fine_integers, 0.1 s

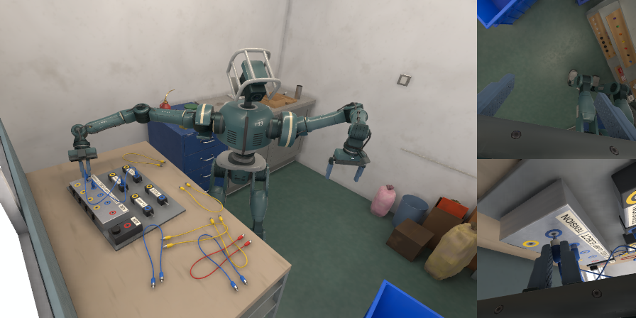R 318 -722 82, 59 31 -75, -46 89 0, 12. L 381 412 242, 0 0 -100, 0 -100 0, 110. Base. Camera 1253 -32 817, -85 1 -52, -4 100 8
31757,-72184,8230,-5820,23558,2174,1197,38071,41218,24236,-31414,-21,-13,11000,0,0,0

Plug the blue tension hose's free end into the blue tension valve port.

31807,-72192,7366,-5818,23557,2172,0,38071,41218,24235,-31415,-22,-13,11000,5,5,0
